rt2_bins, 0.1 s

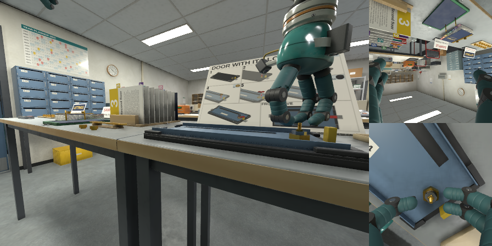R 450 27 35, 1 1 -100, 86 -52 0, 34, tips 0 -26 130, 12 25 131, -12 25 131. L 206 578 335, 65 58 -50, -63 78 8, 126, tips 0 75 145, 12 -74 147, -12 -74 147. Base. Camera 166 53 61, 81 58 -9, 58 -81 0

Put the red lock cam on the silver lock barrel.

0 128 127 134 128 128 128 186 128 128 128 128 128 128 128 128 128 128 128 128 128 128 128 0 128 128 128 128 128 128 128 128 128 128 128 128
